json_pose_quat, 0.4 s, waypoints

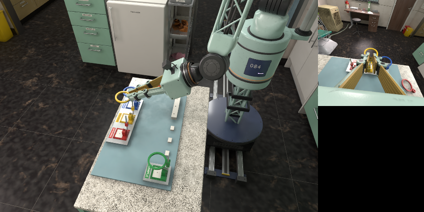R 680 -574 186, 0 -84 -54, -100 0 0, 13. Base. Camera 1276 -342 788, -67 -15 -73, -21 98 0
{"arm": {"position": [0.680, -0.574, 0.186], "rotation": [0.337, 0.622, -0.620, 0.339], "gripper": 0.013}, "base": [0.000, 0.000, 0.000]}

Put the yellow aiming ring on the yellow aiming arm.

{"arm": {"position": [0.680, -0.574, 0.176], "gripper": 0.000}}
